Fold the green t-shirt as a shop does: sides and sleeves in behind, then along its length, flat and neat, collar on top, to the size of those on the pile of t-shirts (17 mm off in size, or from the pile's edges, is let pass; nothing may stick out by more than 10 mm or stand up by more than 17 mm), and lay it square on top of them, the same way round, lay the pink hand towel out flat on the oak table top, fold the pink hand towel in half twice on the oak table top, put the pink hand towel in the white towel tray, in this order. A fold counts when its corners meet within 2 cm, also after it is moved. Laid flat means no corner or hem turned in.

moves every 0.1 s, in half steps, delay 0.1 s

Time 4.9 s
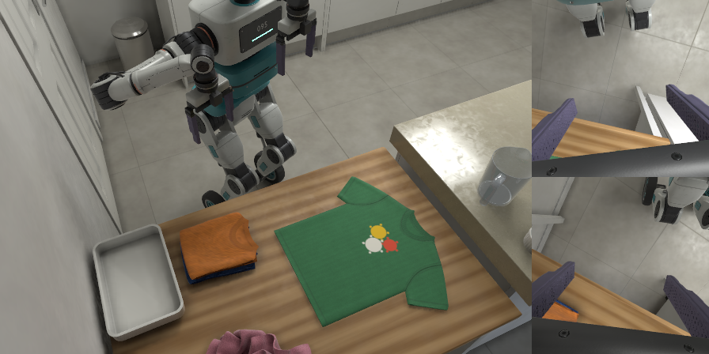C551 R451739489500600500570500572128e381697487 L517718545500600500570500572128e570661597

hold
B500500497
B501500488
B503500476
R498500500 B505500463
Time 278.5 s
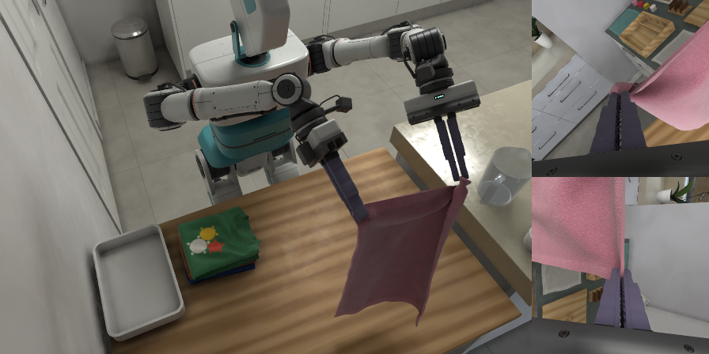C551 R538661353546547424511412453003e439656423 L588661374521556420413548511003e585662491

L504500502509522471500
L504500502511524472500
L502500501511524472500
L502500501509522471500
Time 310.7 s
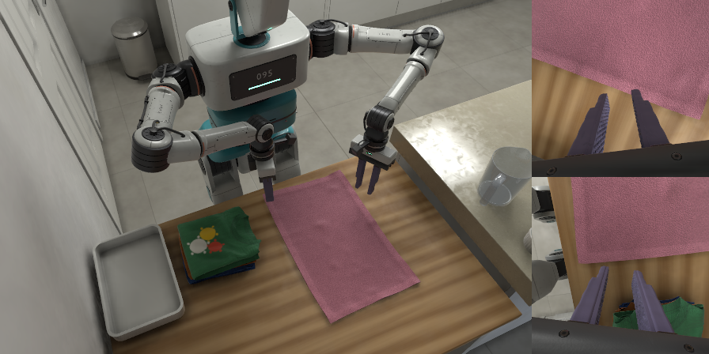C551 R494765444507599493517492402034e432673407 L569771454497599485425508566032e613685523

R500534538503482504500 L461520568509536495500
R500536538503482504500 L460518565511534496497e501500498
R501534536503484504500 L461518563511532496500e500502491
R500530533503484504500 L466516557508530497500e498502490
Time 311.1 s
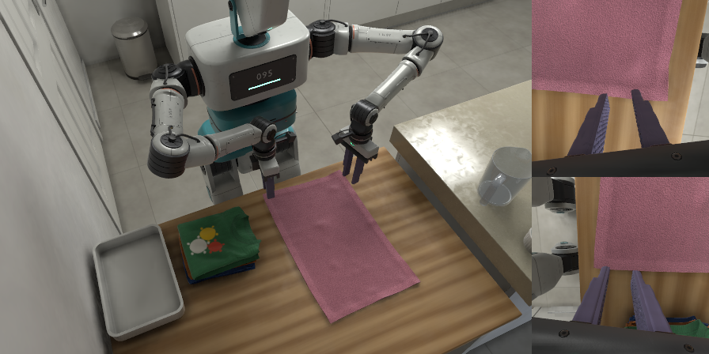C551 R494773452505600495530494405031e440678407 L560775469497600492445505583032e613686525

R501522525503488504500 L474512545505524498500e497504492
R500516518502492501500 L481508531504516500500
R501508507 L490506515
L497502505503502499500
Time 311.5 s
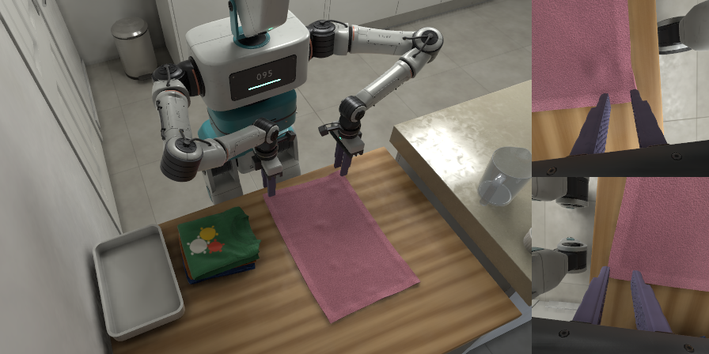C551 R494778458503600497538496408031e445682408 L555778479498600497461502592029e613687524

R500500500
L501500498500500500500
hold
hold
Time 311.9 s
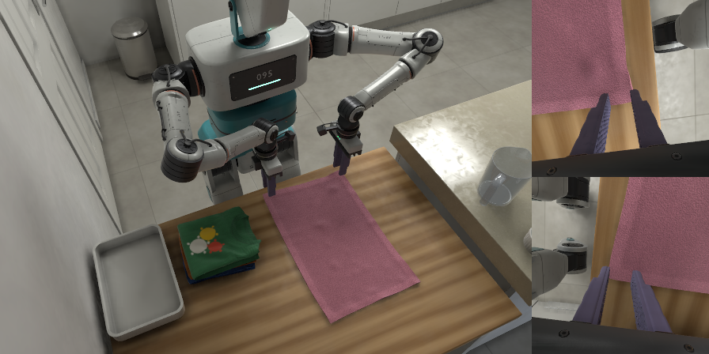C551 R494778458503600498539496408031e446682408 L554778479498600498462501592029e613688523

hold
R499506502499500502500 L498504504
R496512503 L498512508498500499500
R495520506 L498520513497500496500
R494526508497500501500 L498526514497500496500
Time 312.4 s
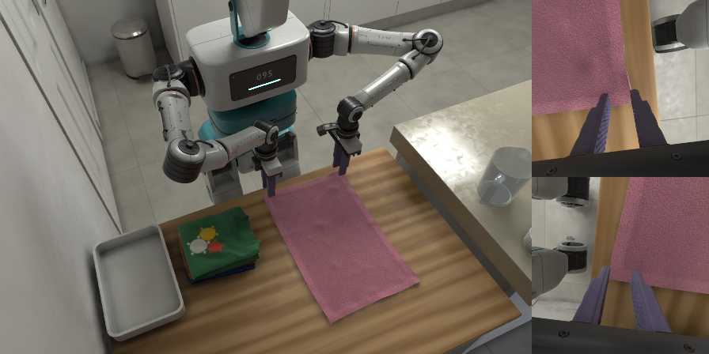C551 R494780458503600497539496408031e446683408 L554780480499600497462502592029e613688523

R496528505 L498528513497500496500
R496530503497500501500e514514502 L497530510
R498524504 L498524504
R499518502500500500494 L500518500500500500495
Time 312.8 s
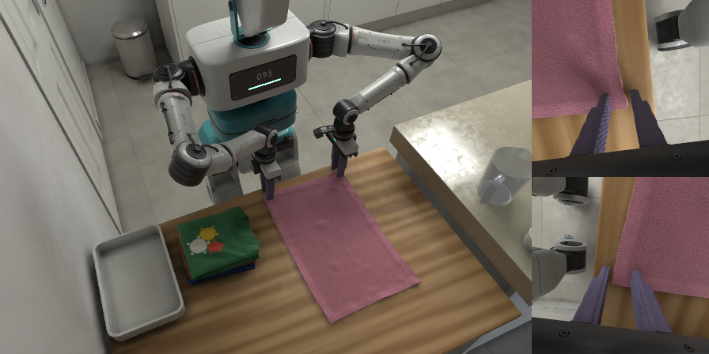C551 R493786460502600495539495408031e449687409 L553786483501600496462504592029e613692523

R501510498 L501510498
R503504495500500500489 L502504496500500500490
R503504493 L502504496500500500500
R503502493500500500484 L503502495500500500495
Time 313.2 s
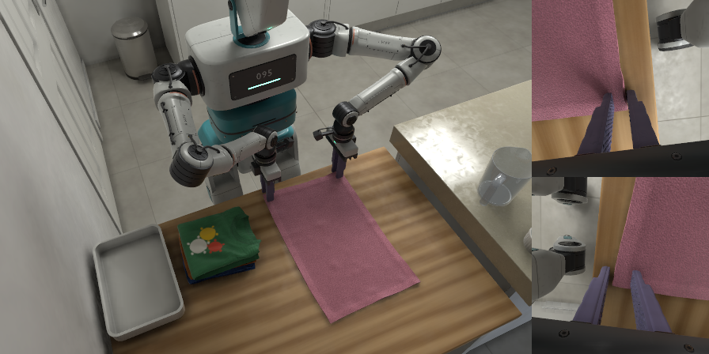C551 R493788459502600495539495408031e450688409 L554788482501600495462505592019e612693522

R502502492 L503502493
R502502492500500500479 L503504493500500500495
R502502492 L503504493
R502504496502500501497 L504504495502500501497
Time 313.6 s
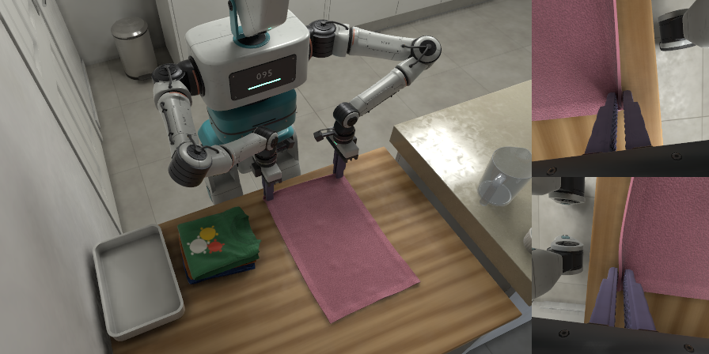C551 R494788458502600495539494408010e449688409 L554788481502600495462505592009e612693522

R503504495 L505504494
R503504495500500500503 L504504495
hold
hold
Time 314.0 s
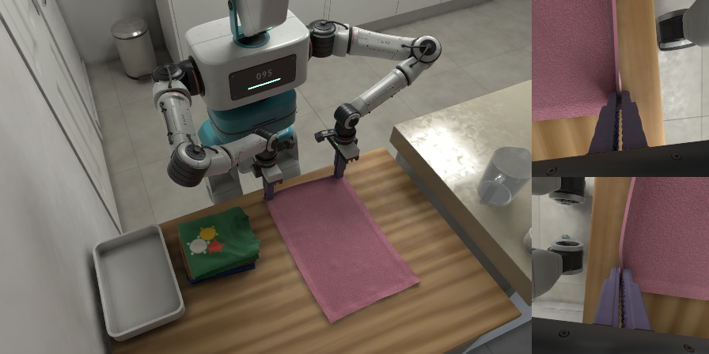C551 R494788457502600495539495408005e449688409 L555787480501600496462505592005e612692522

R500504496500500500495 L502504496
hold
hold
R502504496
hold
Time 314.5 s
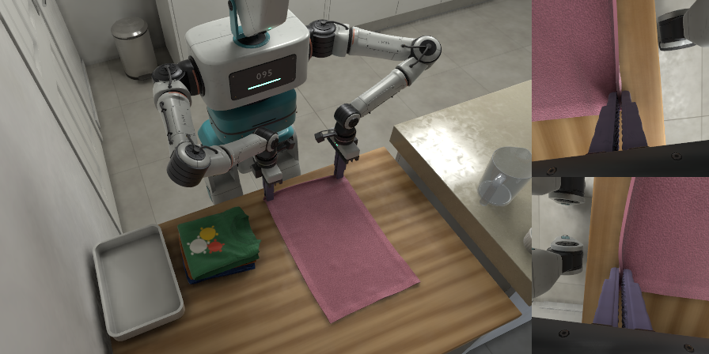C551 R494788457503600495539495408005e448688409 L555787480501600496462505592005e612692521

hold
hold
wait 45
R501494494 L505494494
R503484488502500501500 L505484489
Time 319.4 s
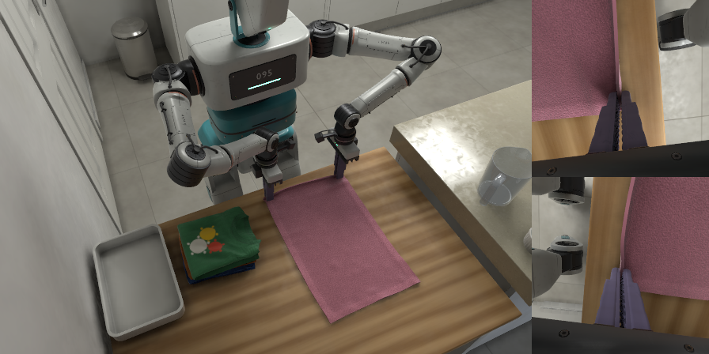C551 R494787457502600495539495408003e449687409 L555787480501600496462504592005e612692521

R507472486 L507472486
R509460482502500501500 L509460482502500501500
R509454476 L511454477
R512452470 L511452472
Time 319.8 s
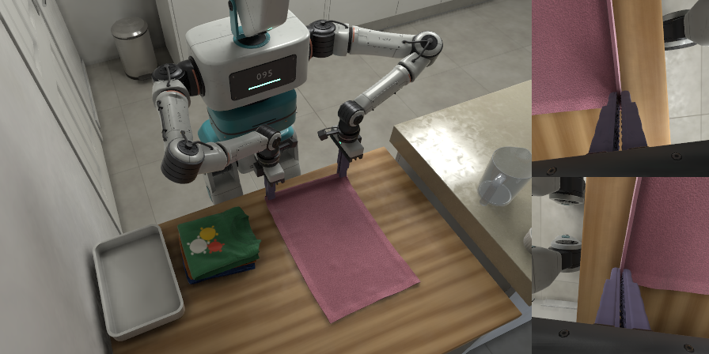C551 R496779453502600497539496408003e444681408 L557779476501600496462504592004e613688522

R513454468 L512454470
R513454468498500499500 L513454468498500499500e499472497
R516456468e483466503 L516454468e498472495
R516456466498500499500 L516456468498500499500e497476496
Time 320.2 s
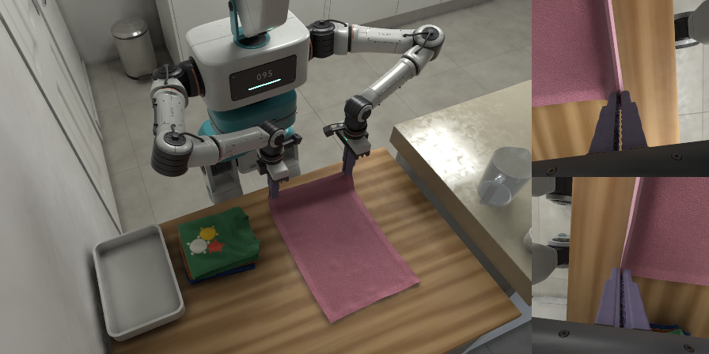C551 R498770447502600496539495408003e441676408 L559770470501600496462504592004e612684522

R515458463498500499500 L515458463498500499500
R515460463498500499500 L515460463498500499500
R516462461496500498500 L516462461496500498500
R517466459496500498500 L519466460496500498500
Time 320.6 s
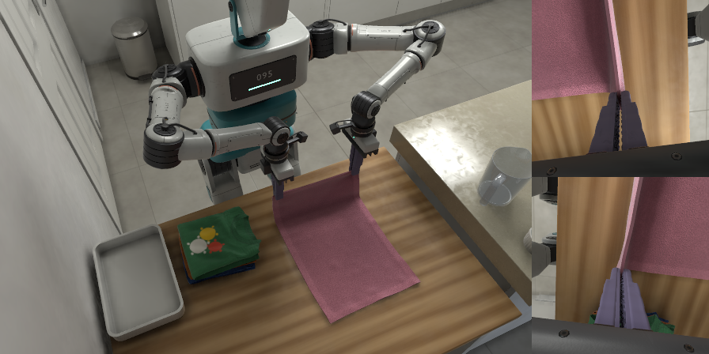C551 R502761439503600495539494408003e437671408 L562761462501600494462506592004e612679520

R519468456495500497500 L520468459496500498500
R520470454495500496500 L519470456495500497500
R521472452495500496500 L520472454495500497500
R522474450495500497500 L521474452495500497500
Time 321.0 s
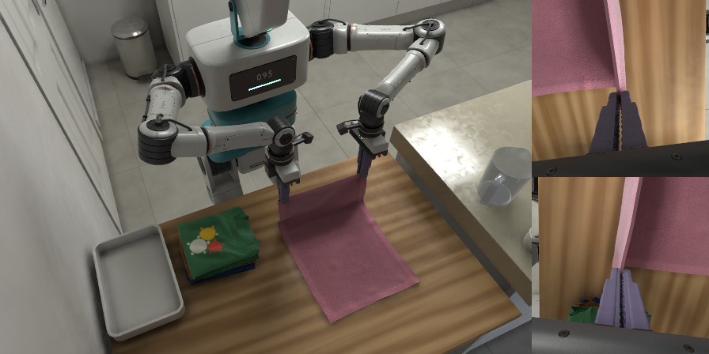C551 R506754429506600492539491408003e435668409 L567754453503600491462509592004e611677518

R522474450495500497500 L523476451495500497500
R523476451495500497500 L523476451495500497500e492484480
R522478450495500497500 L521476452495500497500
R522480450495500497500 L521480452495500497500
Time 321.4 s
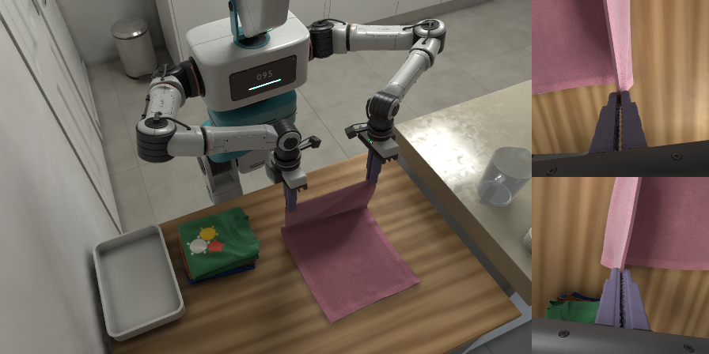C551 R511748418507599489538487409003e434667409 L571748442504599487462513592004e609674514

R522484450495500496500 L521486452495500497500
R522490450495500496500 L522490453495500497500
R522498450493500497500e506498501 L522498453495500497500
R522506450493500497500e511502501 L521504452494500499500
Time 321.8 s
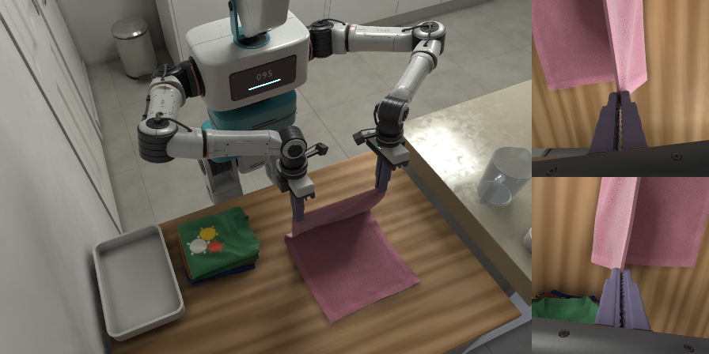C551 R516745408510599486538483409003e435667409 L576745432506599484462517591004e608673509

R522512450493500497500e512510499 L521512452492500498500
R522518450494500495500e512516497 L522518450493500497500
R522522450494500495500e512516497 L522522450493500497500
R522526450494500495500 L521524452493500497500
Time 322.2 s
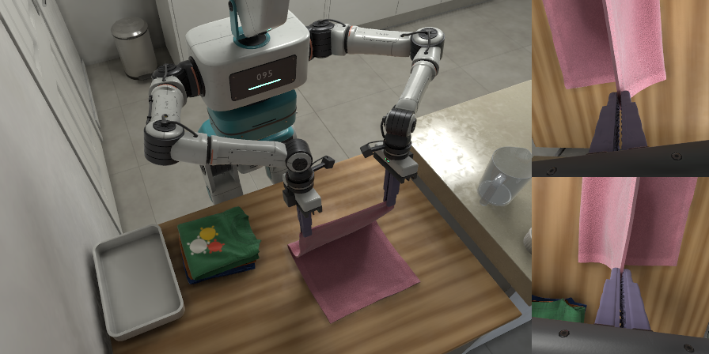C551 R520748397512598482537478410003e438669409 L581748421507598480463521590004e606675504

R522526450493500497500 L522526453493500497500
R521526452493500497500 L522528453495498497500
R521526452493502497500 L520528454494498499500
R520530454494502495500 L519530456492500498500
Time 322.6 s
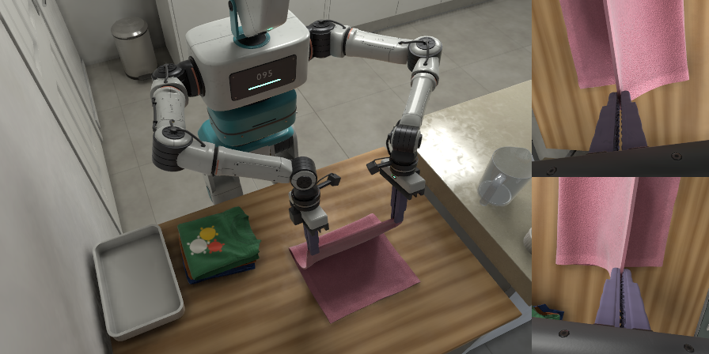C551 R526755385515596477536473411003e443674408 L586755410508596475462526589004e603679497

R519532456494500495500 L520532459493500497500
R518536458495500497500 L519534460493500497500
R517538459495500497500 L517536459
R519538460493500497500 L518540462495500497500
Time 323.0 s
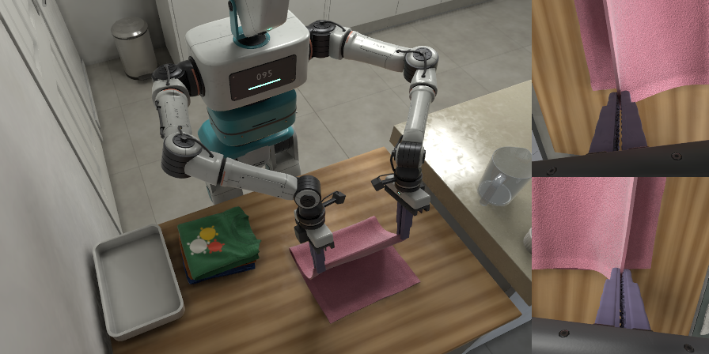C551 R529762377516595474536470411003e446679409 L589762402510595471463530588004e601683493

R516540461493500497500 L515540463495500497500
R515542463495500496500 L515542465495500497500
R515544463495500496500 L515542465495500497500
R515544465495500497500 L515544465495500497500
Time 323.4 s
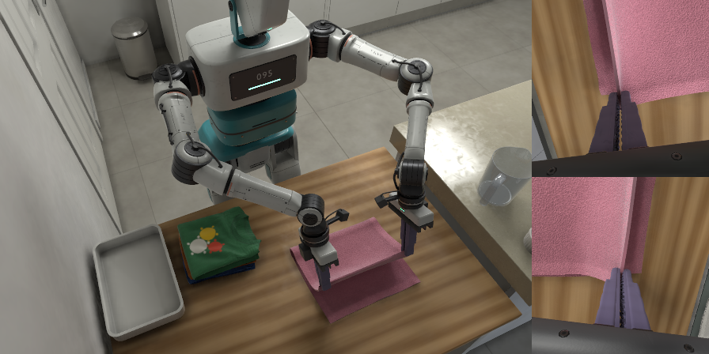C551 R533771368519594471535466413003e450686409 L593771394511594468463534587004e597688488

R513540468495500497500 L516542468495500497500
R512536470 L513538473
R510530478496500498500 L510528478496500498500
R507520486 L507520486
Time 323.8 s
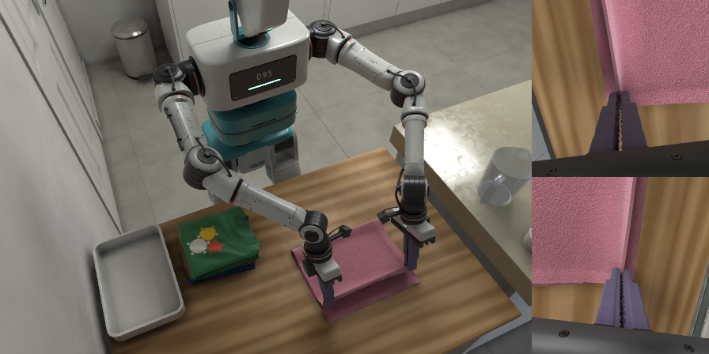C551 R535779362520593469534464413003e456693411 L595779387512593466464536586004e593695483

R503510493 L503510493
hold
hold
hold
R501506494498502499500 L504506497498500499500
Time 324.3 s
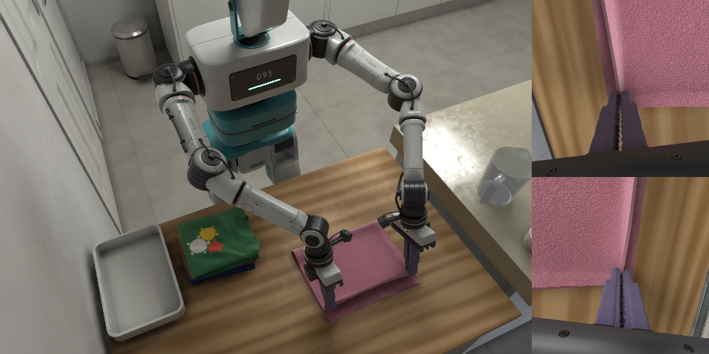C551 R536781361520593468534463414003e458696412 L596781386513593465464537586004e591697481

R503510490496502498500 L507510495496500498500
R503514490496500498500 L507514495
R502510492498500499511 L505510494500500500509
R503504490 L504504491
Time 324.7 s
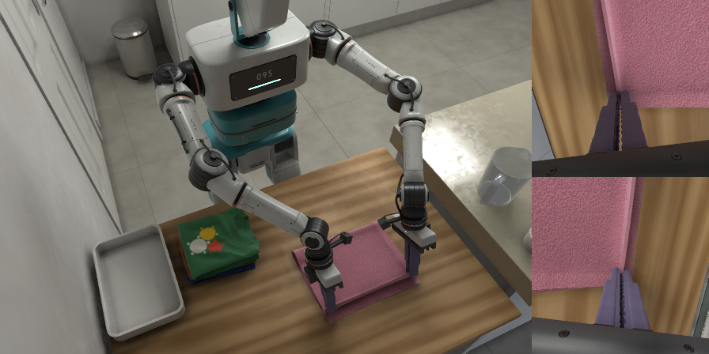C551 R537783359521592467533461414003e458697413 L597783385513592464464539585004e591698481

R504498487500500500525 L507498490500498500524
R506494483 L509494486
R508492484500500500509 L506492483498500499531
R507492486 L506492483
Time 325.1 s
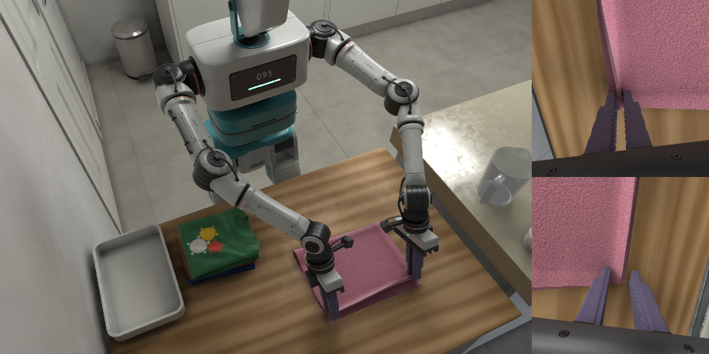C551 R537783356521592467533462414028e461699414 L598783383513592464464538585021e588699479

R506492487 L504492487
R504490491 L503490490
R503488495 L503488495
R498482499 L502482501
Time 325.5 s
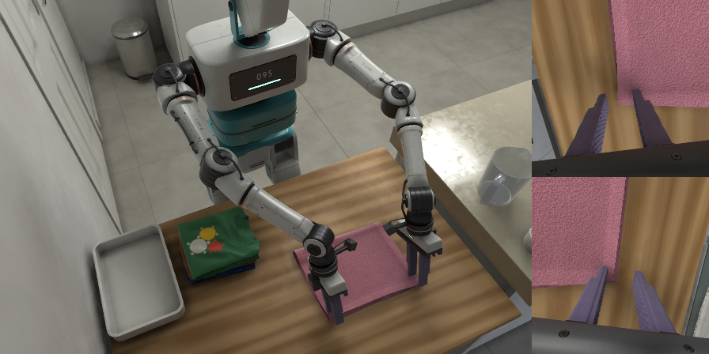C551 R539781353521592467533462414036e464699416 L599781380513592463464539585035e586699477

R496476505 L501476507
R488468512500502500500 L503468512501498503500
R484464519503506499500 L503466517500494504500
R481464522506514496500 L499464520501486507500
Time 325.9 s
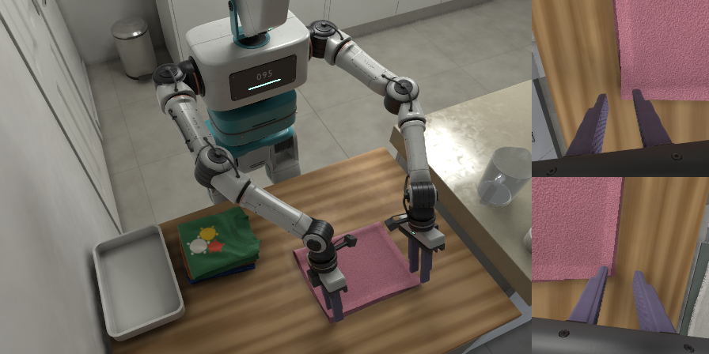C551 R538776355521592467533461414036e461695414 L600776381513592464463539585035e588696479

R480464524511520496500 L500466522502480510500
R479466525512524494500 L500468522501476512500
R481468526512524494500 L499474521503476512500e512476512
R481472526511522496500 L499474520501476512500
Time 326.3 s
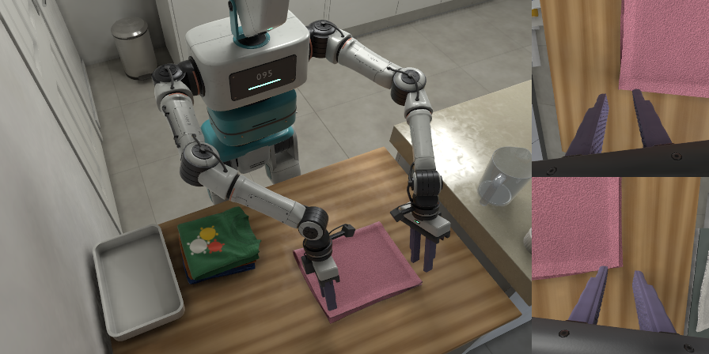C551 R533768360520593469519466408036e453688410 L600769386512593466450535579035e593691483

R482474523511520496500e480474495 L498478517501480512500
R487480518509516495500 L500484513502484510500
R491488514505512498500 L500488509502490505500
R495496506504506500500 L500494504501494503500
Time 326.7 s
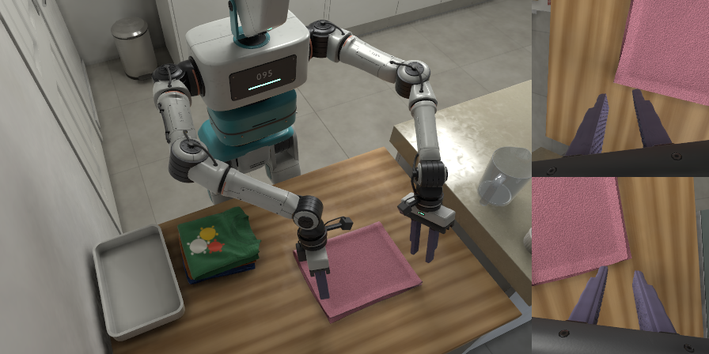C551 R530763365519595473504472404036e448683409 L600764389509594468435530570035e595688485

hold
hold
R500500500
hold
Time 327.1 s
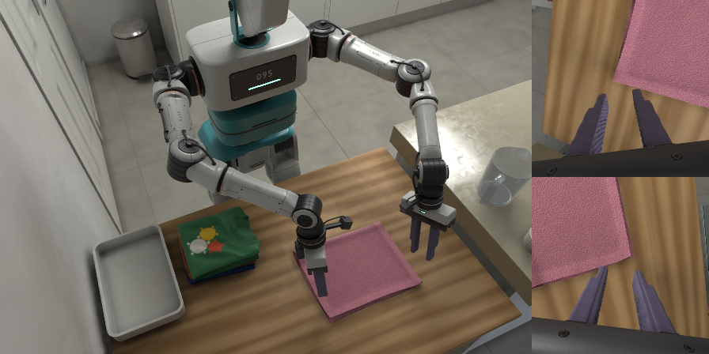C551 R529762365518595475502474403036e448683409 L600763390509595469433529569035e595687485

R498500504 L498500504 B501500500
R497500507 L496500509 B504500500
R495500511 L494500513 B507500500
R493500514 L493502514 B509500500
R490502520 L491502518 B511500500
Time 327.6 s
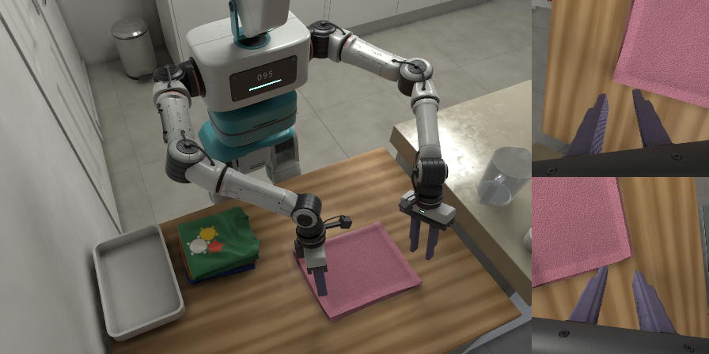C551 R529762366518595474501474404036e447682407 L600763390509595469433529569035e597687485

R489500523 L489500523 B513500500
R488500525 L488500525 B514500500
R488502525 L488500525 B514500500
R487500527 L487500527 B515500500
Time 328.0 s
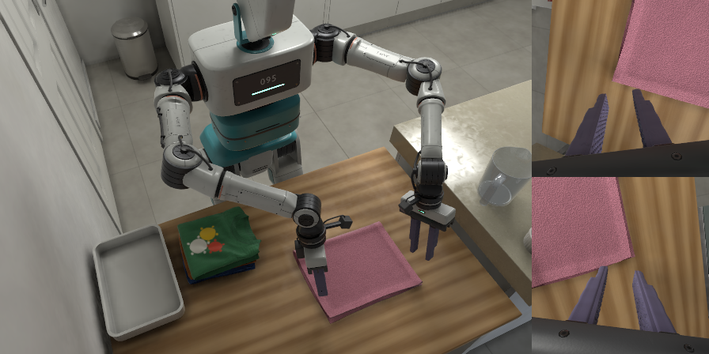C551 R529762366518595474502474404036e446681401 L600763390509595469433529569035e603686485

R487500527 L487500527 B515500500
R489500523 L489500523 B514500500
R490500522 L490500522 B512500500
R490500520 L490500522 B511500500
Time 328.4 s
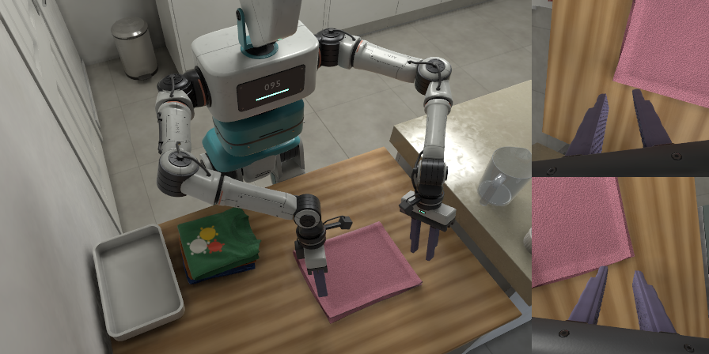C551 R529762365518595474501474404036e445679395 L600763390509595469433529569035e608684483

R492500516 L492500516 B509500500
R495500511 L495500511 B506500500
R497500507 L497500507 B504500500
hold
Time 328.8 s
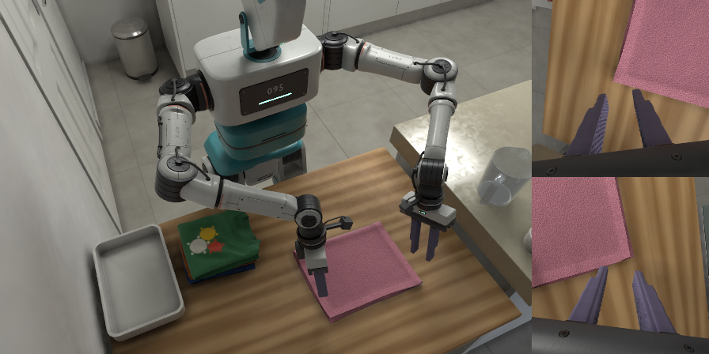C551 R529762365518595475501474403036e445678391 L600763390509595469433529569035e611684482

hold
hold
hold
R500508500e500506500 L500508500e500506500
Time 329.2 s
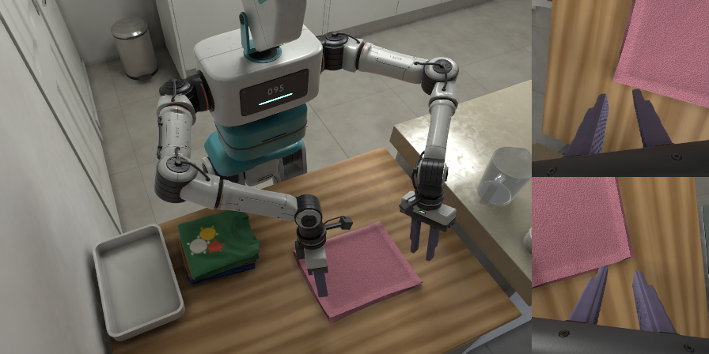C551 R529762365518595475502474403036e445678391 L600763390509595469433529569035e612684482

R500522500e500522500 L500522500e500522500
R500536500e500538500 L500538500e500538500
R500542500e500544500 L500542500e500544500
R500536500e500538500 L500536500e500538500
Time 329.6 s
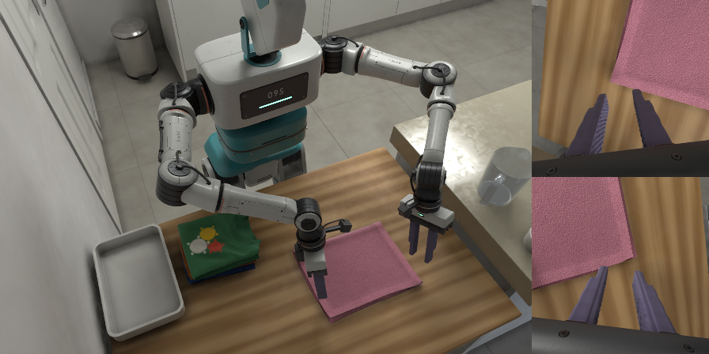C551 R529767365518595475502474403036e445683391 L600768390509595469433529569035e612689482

R500522500e500524500 L500522500e500524500
R500508500
hold
hold
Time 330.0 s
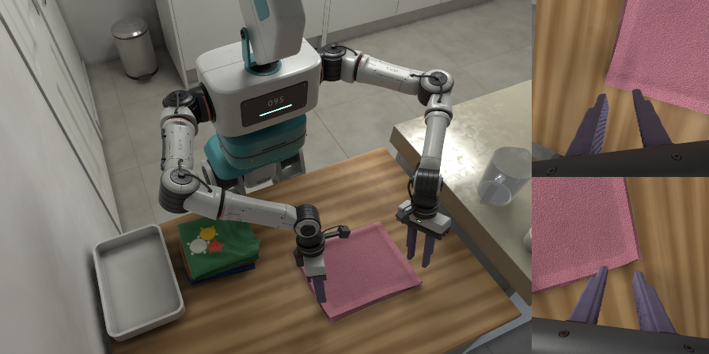C551 R529772365518595475502474403036e445688391 L600773390509595469433529569035e612694482

hold
hold
R504502497502496501500
R508506493505492504497
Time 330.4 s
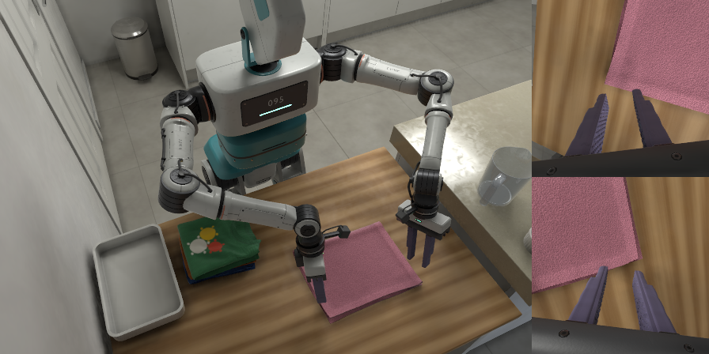C551 R529772365518595475502474403036e445688391 L600773390509595469433529569035e612694482

R511510490508488506500
R515512487510484507500
R519514484511480510500
R519514483511480510500
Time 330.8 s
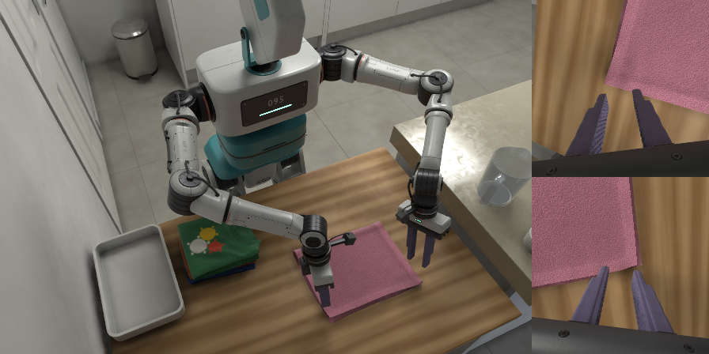C551 R532774363515597483513481403033e449691391 L600773390509595469433529569035e612694482

R519516483513480511500
R518516482513478511497
R519514484511480510500
R517514484509482509500
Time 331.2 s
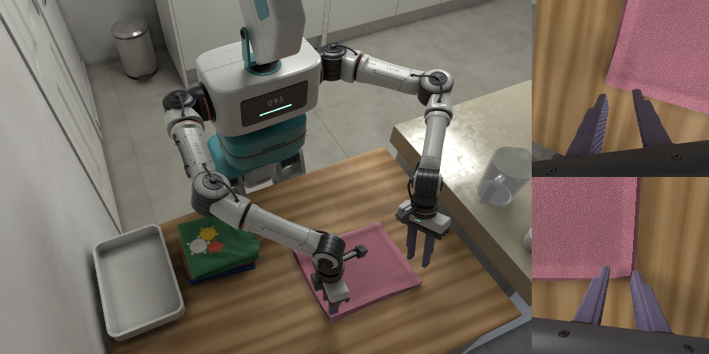C551 R536778359509599495530492405030e461697394 L600773390509595469433529569035e612694482

R513510486506486505500
R509506491505490504500
R503502493
hold
